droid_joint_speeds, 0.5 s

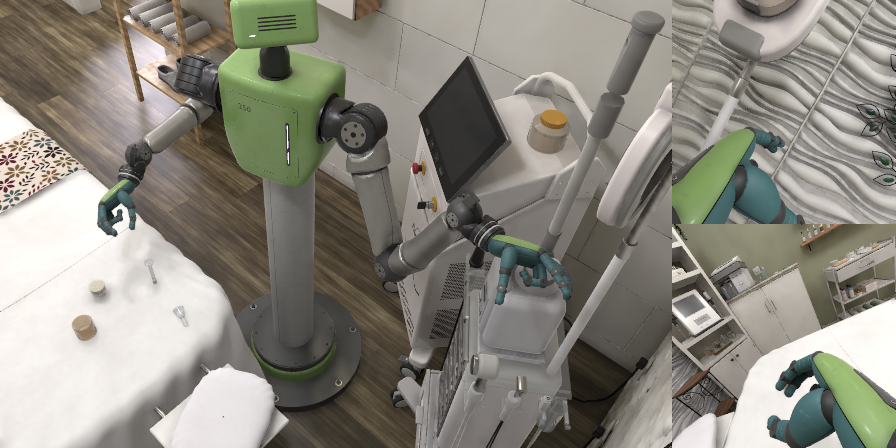R joints -46 21 27 132 65 -27 39, 352 -317 926, 56 69 -45, 78 -63 1, 31, tips 15 23 124, 24 70 125, 6 69 125, -10 40 66, -21 39 59. L joints 20 24 58 127 1 -68 61, 356 695 1241, 88 41 -25, 33 -89 -31, 96, tips 15 12 123, 24 -105 124, 6 -106 125, -10 -40 66, -21 -39 60. Camera 1103 603 2124, -63 -26 -74, -41 91 4

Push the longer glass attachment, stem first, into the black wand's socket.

[-0.15, 0.06, -0.31, -0.38, 0.21, 0.41, -0.60, 0.66, 0.000, -0.004, 0.000, 0.000, 0.003, 0.000, 0.000, 0.003, 0.000, 0.000, 0.000, 0.002, -0.001, -0.002, 0.000, 0.00, 0.00, 0.00, 0.00, 0.00, 0.00, 0.00, 0.00, 0.000, 0.000, 0.000, 0.000, 0.000, 0.000, 0.000, 0.000, 0.000, 0.000, 0.000, 0.000, 0.000, 0.000, 0.000]
